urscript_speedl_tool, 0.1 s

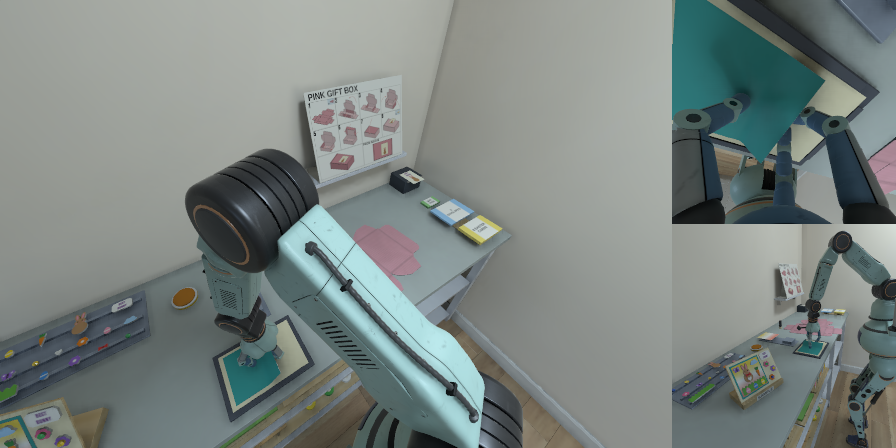R -185 741 268, 7 100 4, 83 -8 55, 35, tips 0 -51 147, 12 7 146, -10 6 145. Base. Camera 769, 0 68 73, 100 0 0

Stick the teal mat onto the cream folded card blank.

speedl(in_tool([0.000, 0.000, 0.000, 0.00, 0.00, 0.00]), a=5)
rq_move(196)
set_thumb([0.000, 0.046, -0.005])
set_index([0.014, 0.008, -0.001])
set_middle([0.000, 0.000, 0.000])
set_base([0.000, 0.000, 0.00])
